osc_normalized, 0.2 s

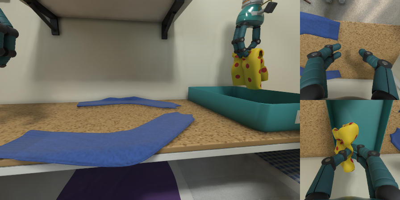R 629 -429 972, 0 2 -100, 0 100 2, 0, tips 0 -6 147, 12 8 148, -12 7 148. L 445 240 925, -1 0 -100, -1 100 0, 44, tips 0 31 146, 12 -30 147, -12 -30 147. Base. Camera 180 -14 897, 97 -14 -19, -15 -99 0

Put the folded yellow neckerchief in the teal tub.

[0.033, -0.038, -0.160, 0.000, 0.000, 0.000, 1.00, 0.000, 0.000, 0.000, 0.000, 0.000, 0.000, 0.000, 0.000, 0.000, 0.000, 0.000, 0.000, 0.000, 0.000, 0.000, 0.30, 0.000, 0.000, 0.000, 0.000, 0.000, 0.000, 0.000, 0.000, 0.000, 0.000, 0.000, 0.000]
